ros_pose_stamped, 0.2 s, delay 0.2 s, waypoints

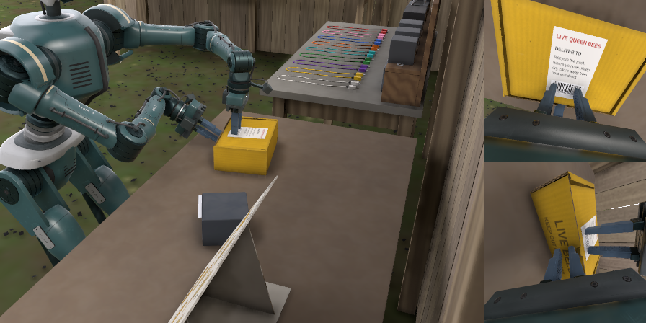R 416 187 56, 86 9 -50, 49 6 87, 14. L 476 193 90, -6 -1 -100, 11 -99 0, 34. Base. Camera 934 -1188 747, -27 84 -47, 95 31 1
right_pose: {position: {x: 0.4164, y: 0.1865, z: 0.0560}, orientation: {x: 0.577, y: 0.644, z: 0.373, w: 0.336}}
right_gripper: {position: 0.0139}
left_pose: {position: {x: 0.4765, y: 0.1926, z: 0.0899}, orientation: {x: 0.998, y: 0.053, z: -0.030, w: 0.002}}
left_gripper: {position: 0.0336}
base: {forward: 0.0000, left: 0.0000, turn_left: 0.000}

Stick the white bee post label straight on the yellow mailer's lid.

right_pose: {position: {x: 0.4101, y: 0.1743, z: 0.0663}, orientation: {x: 0.577, y: 0.643, z: 0.374, w: 0.337}}
right_gripper: {position: 0.0170}
left_pose: {position: {x: 0.4599, y: 0.1921, z: 0.1007}, orientation: {x: 0.998, y: 0.053, z: -0.039, w: 0.008}}
left_gripper: {position: 0.0329}
base: {forward: 0.0000, left: -0.0004, turn_left: 0.000}
